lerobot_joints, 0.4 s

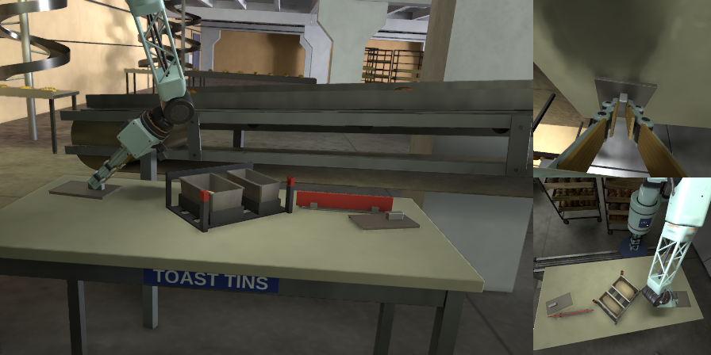R joints 14 61 87 -123 -57 40, 912 20 40, 9 70 -71, -99 13 0, 16. Torso joints 225. Base. Camera -323 -491 423, 96 1 -27, 3 -100 6
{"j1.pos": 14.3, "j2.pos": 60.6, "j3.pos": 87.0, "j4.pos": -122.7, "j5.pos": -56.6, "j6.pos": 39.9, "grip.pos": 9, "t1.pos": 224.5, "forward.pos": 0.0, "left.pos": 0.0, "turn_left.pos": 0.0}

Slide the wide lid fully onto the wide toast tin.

{"j1.pos": 14.3, "j2.pos": 59.7, "j3.pos": 87.3, "j4.pos": -122.9, "j5.pos": -56.9, "j6.pos": 40.3, "grip.pos": 4, "t1.pos": 224.5, "forward.pos": 0.0, "left.pos": 0.0, "turn_left.pos": 0.0}
